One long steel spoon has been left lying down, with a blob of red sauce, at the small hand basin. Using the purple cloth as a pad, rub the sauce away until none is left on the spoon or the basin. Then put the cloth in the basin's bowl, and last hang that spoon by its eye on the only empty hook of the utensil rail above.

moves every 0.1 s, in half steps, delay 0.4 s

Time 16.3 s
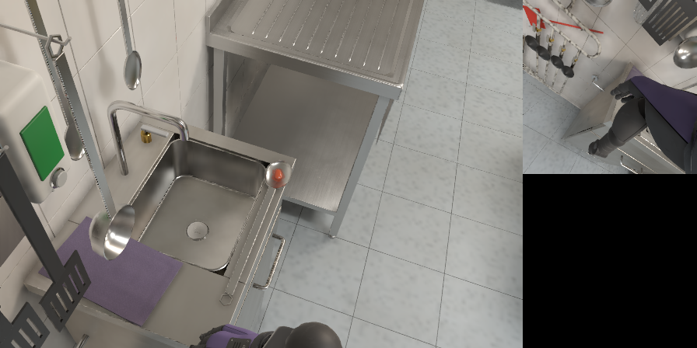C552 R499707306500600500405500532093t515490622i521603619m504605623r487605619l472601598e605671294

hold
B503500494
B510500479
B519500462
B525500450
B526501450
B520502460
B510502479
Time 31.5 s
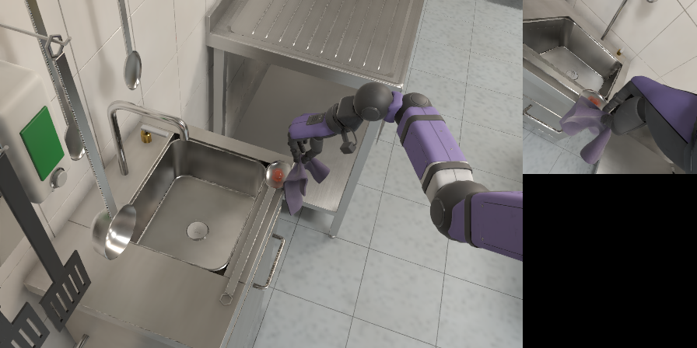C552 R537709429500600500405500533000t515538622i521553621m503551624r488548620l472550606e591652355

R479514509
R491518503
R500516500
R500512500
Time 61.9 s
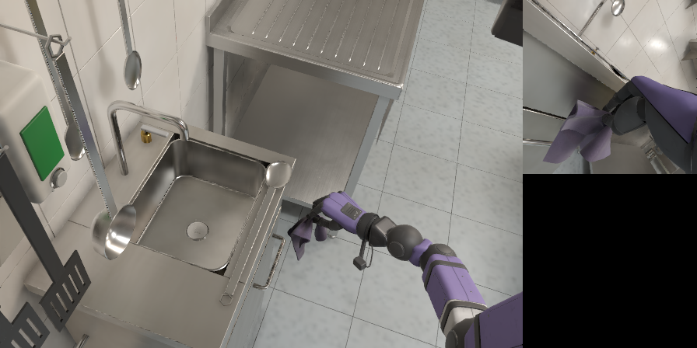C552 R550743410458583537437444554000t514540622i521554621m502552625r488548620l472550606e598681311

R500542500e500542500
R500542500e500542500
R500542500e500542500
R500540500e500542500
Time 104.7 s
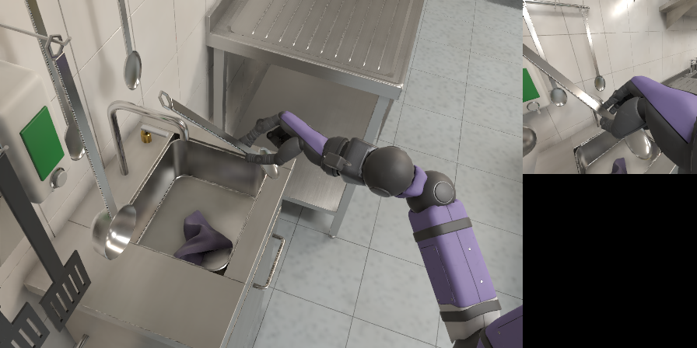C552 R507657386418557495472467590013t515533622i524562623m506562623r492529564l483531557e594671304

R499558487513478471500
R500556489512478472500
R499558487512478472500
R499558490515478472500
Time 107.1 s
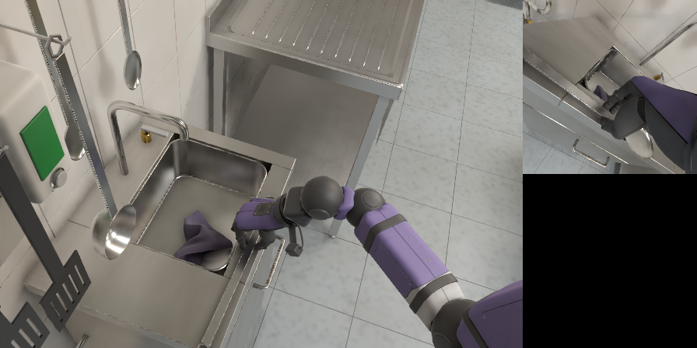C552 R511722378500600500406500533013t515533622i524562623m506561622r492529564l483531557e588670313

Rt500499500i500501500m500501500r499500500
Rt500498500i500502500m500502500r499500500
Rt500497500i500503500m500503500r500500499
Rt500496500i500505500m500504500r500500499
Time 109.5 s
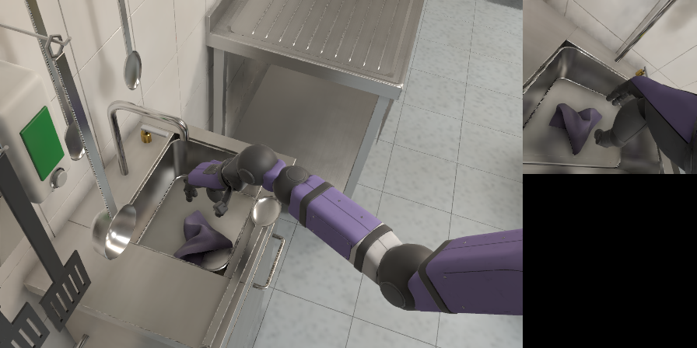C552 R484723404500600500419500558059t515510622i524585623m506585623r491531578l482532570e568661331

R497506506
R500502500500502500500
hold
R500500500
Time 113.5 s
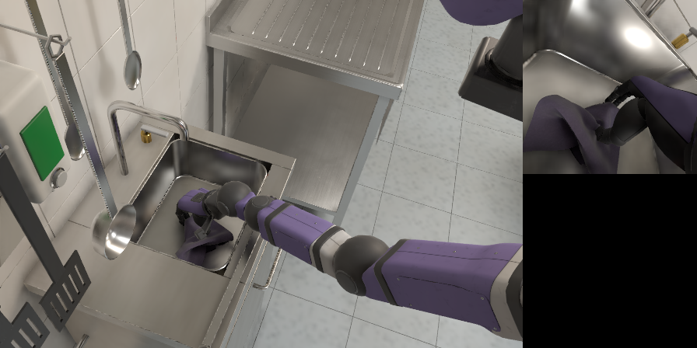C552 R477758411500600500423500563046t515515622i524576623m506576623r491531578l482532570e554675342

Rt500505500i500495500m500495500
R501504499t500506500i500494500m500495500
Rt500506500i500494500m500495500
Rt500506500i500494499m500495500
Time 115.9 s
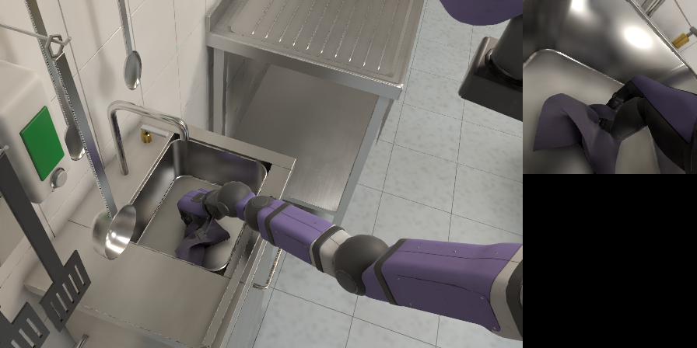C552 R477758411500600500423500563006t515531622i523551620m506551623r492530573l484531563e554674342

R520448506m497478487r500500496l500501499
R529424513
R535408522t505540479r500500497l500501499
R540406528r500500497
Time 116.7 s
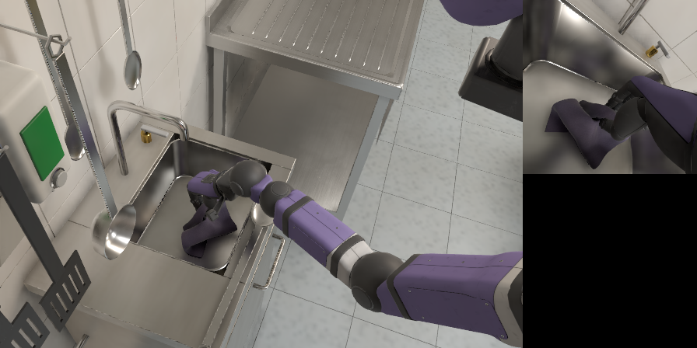C552 R484740414500600501423500563005t516531622i524551620m507551624r492528566l483531557e562681338

R563442534
R552458528
R532474519
R514488509
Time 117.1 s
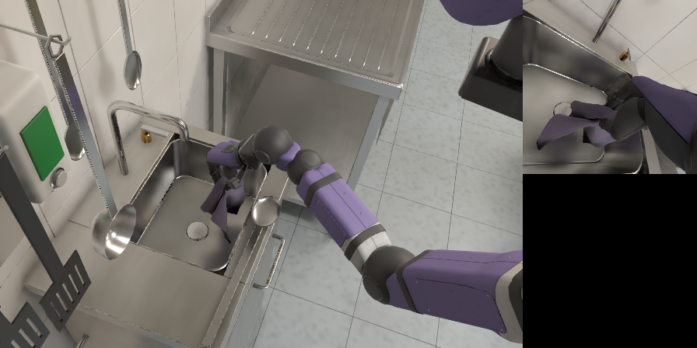C552 R496722421500600501423499563005t516531622i525550620m507551624r492529564l483531556e568681341

hold
hold
hold
hold
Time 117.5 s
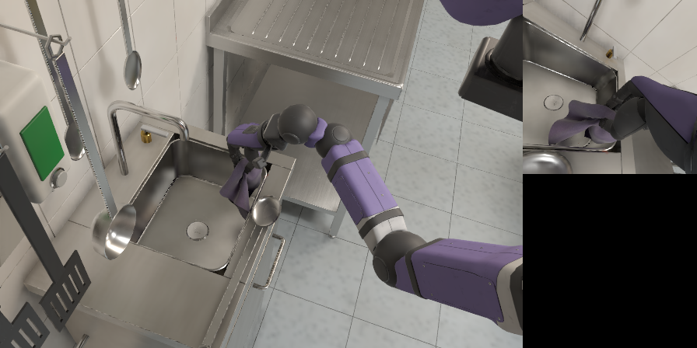C552 R505715426500600501422499563005t516531622i525550620m507551624r492529564l483531556e573679347

hold
hold
hold
hold
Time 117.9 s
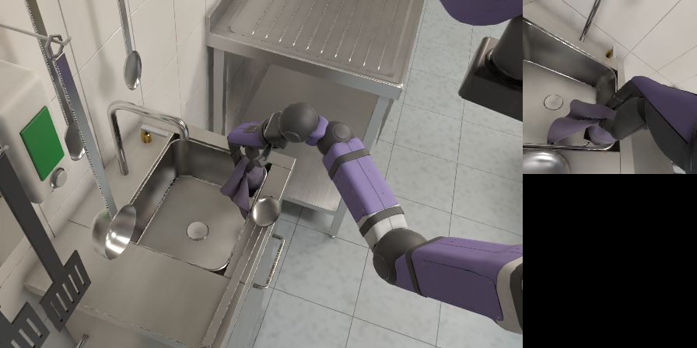C552 R505715426500600500422500563005t516531622i525550620m507551624r492529564l483531556e573679348

hold
hold
hold
hold
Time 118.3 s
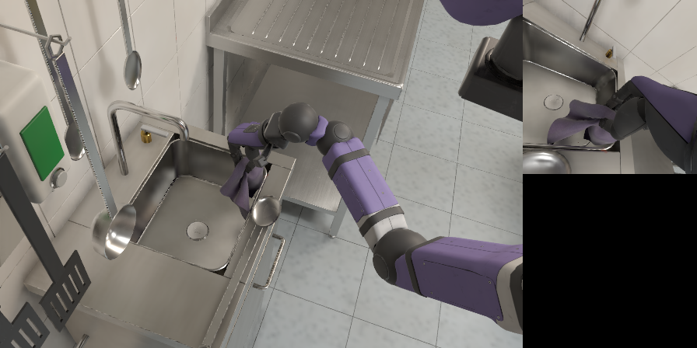C552 R505715426500600500422500563005t516531622i525550620m507551624r492529564l483531556e573679348

hold
hold
hold
hold
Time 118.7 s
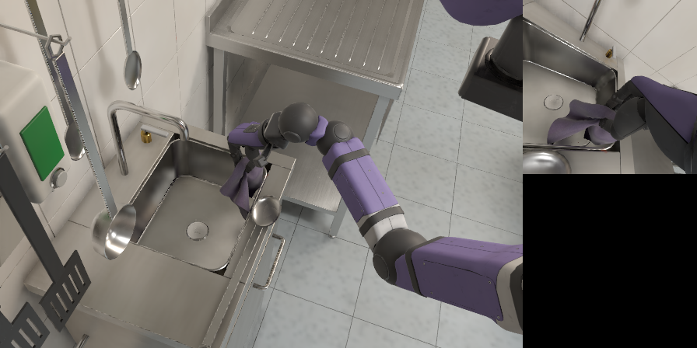C552 R505715426500600500422500563005t516531622i525550620m507551624r492529564l483531556e573679348

hold
hold
hold
hold
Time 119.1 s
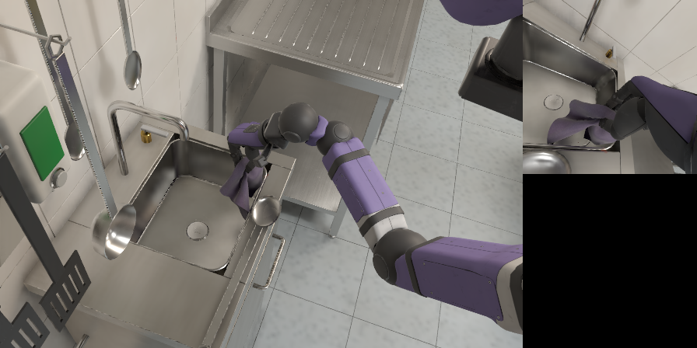C552 R505715426500600500422500563005t516531622i525550620m507551624r492529564l483531556e573679348

hold
hold
hold
hold
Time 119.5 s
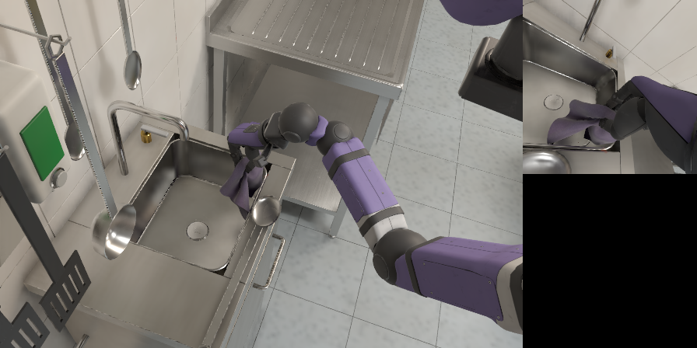C552 R505715426500600500422500563005t516531622i525550620m507551624r492529564l483531556e573679348

hold
hold
hold
hold
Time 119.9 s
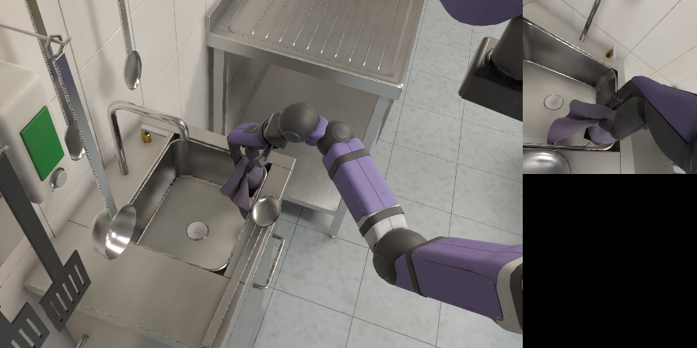C552 R505715426500600500422500563005t516531622i525550620m507551624r492529564l483531556e573679348

hold
hold
hold
hold
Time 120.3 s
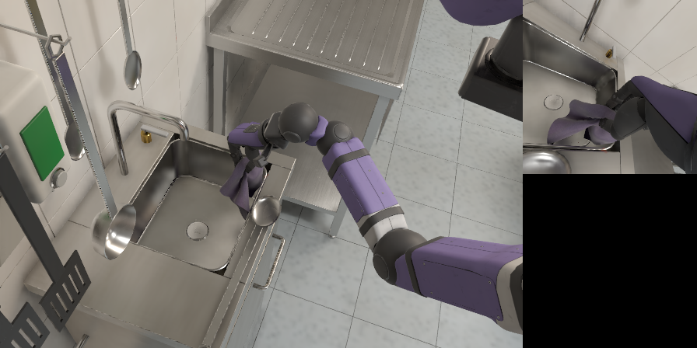C552 R505715426500600500422500563005t516531622i525550620m507551624r492529564l483531556e573679348

hold
hold
hold
hold
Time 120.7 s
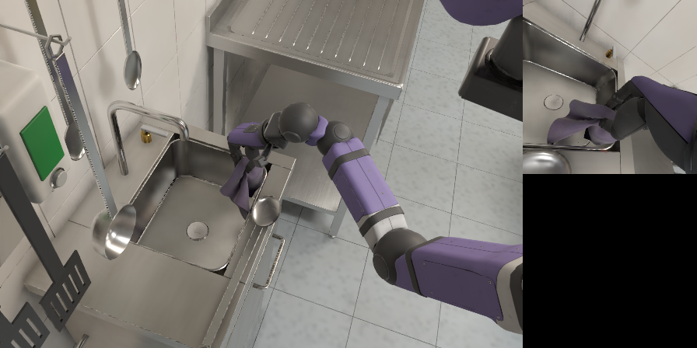C552 R505715426500600500422500563005t516531622i525550620m507551624r492529564l483531556e573679348

hold
hold
hold
hold
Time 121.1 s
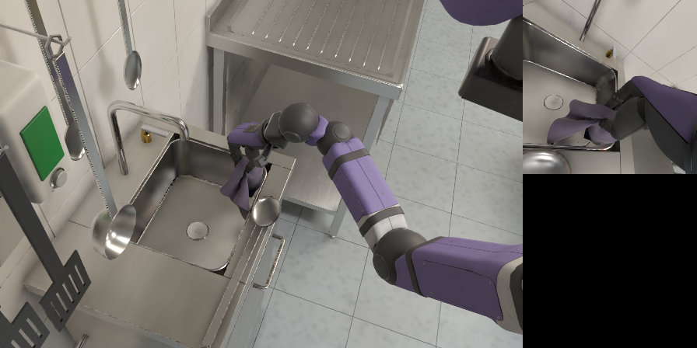C552 R505715426500600500422500563005t516531622i525550620m507551624r492529564l483531556e573679348

hold
hold
hold
hold
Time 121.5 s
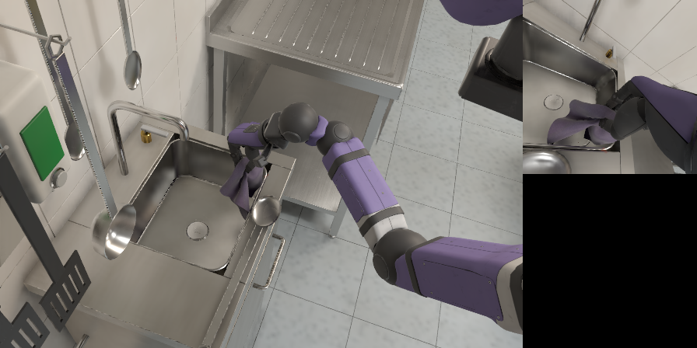C552 R505715426500600500422500563005t516531622i525550620m507551624r492529564l483531556e573679348

hold
hold
hold
hold
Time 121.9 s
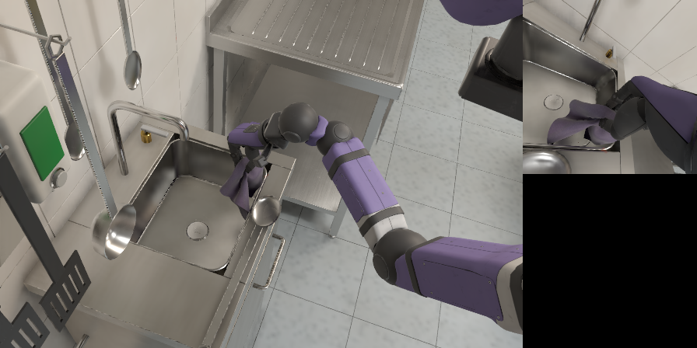C552 R505715426500600500422500563005t516531622i525550620m507551624r492529564l483531556e573679348

hold
hold
hold
hold
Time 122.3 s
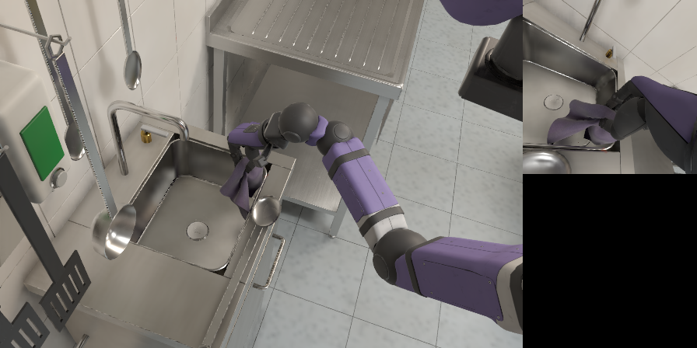C552 R505715426500600500422500563005t516531622i525550620m507551624r492529564l483531556e573679348

hold
hold
hold
hold
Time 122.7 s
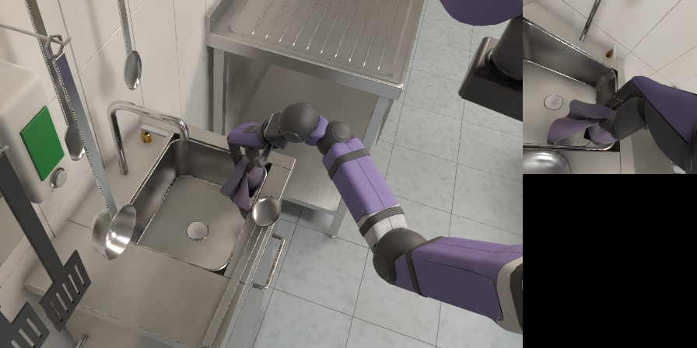C552 R505715426500600500422500563005t516531622i525550620m507551624r492529564l483531556e573679348

hold
hold
R520500498
R538504497
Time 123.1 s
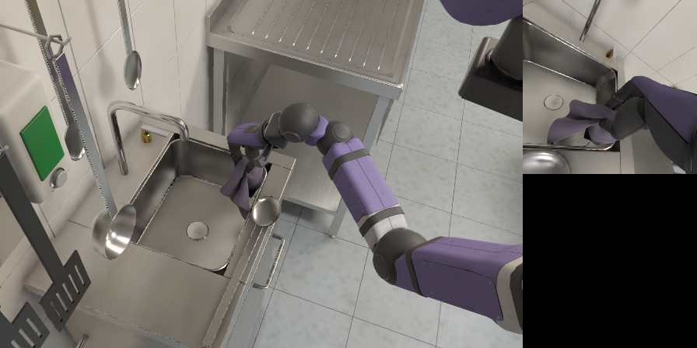C552 R505715426500600500422500563005t516531622i525550620m507551624r492529564l483531556e573679348

R552506497
R551506495
R548506495
R544510494499500499500
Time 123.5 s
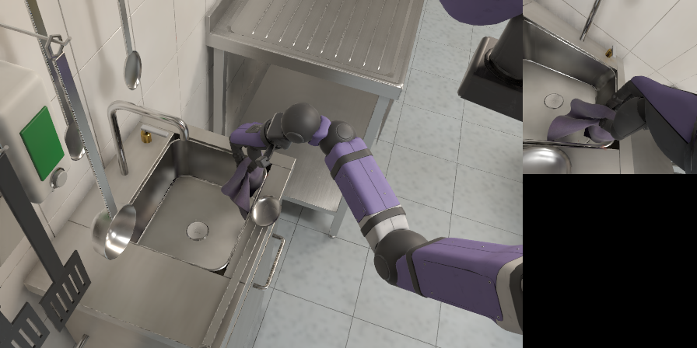C552 R508715426500600501422499563005t516531622i525550620m507551624r492529564l483531556e574679348

R527514499
R511518500
R501514501
R500506500
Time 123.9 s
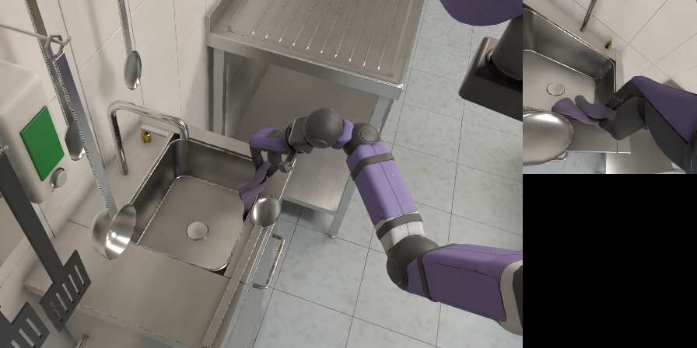C552 R519716425500600501422499563005t516531622i525550620m507551624r492529564l483531556e580681347

hold
hold
hold
hold
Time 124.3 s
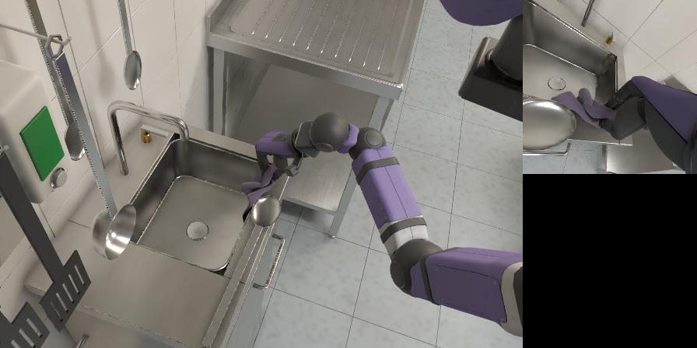C552 R521719425500600500422500563005t516531622i525550620m507551624r492529564l483531556e582682345

R500502500
R500504500
hold
hold
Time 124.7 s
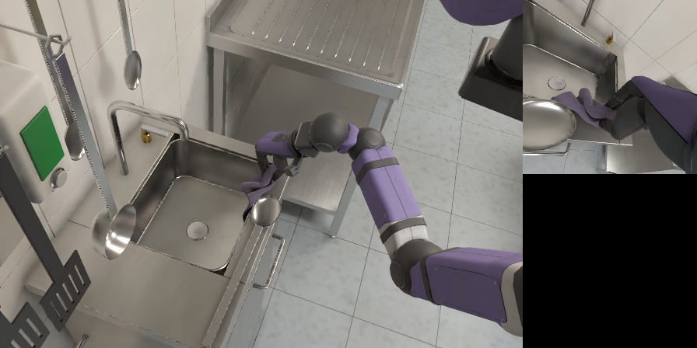C552 R521719425501600500422500563005t516531623i525550620m507551624r492529564l483531556e582683345

R501502499
R501504499
hold
hold
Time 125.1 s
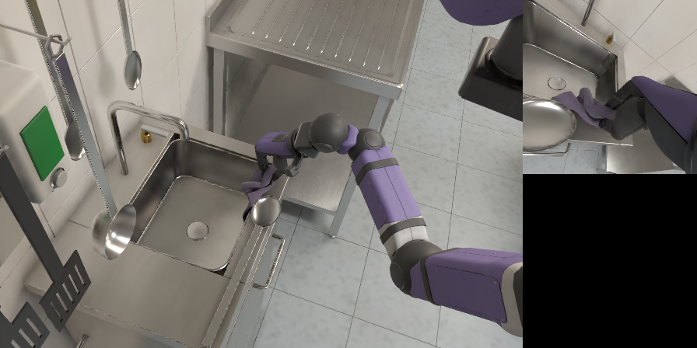C552 R521719425500600500422500563005t516531622i525550620m507551624r492529564l483531556e582683345

hold
R501504499
hold
R501504501
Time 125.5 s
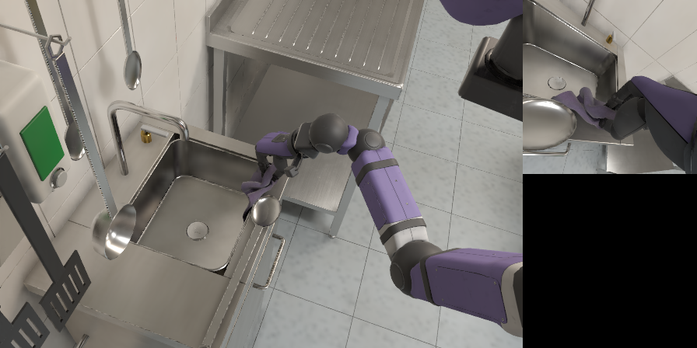C552 R521720425500600500422500563005t516531622i525550620m507551624r492529564l483531556e582683345

R501504504
R501504504
R500502506
R498502504
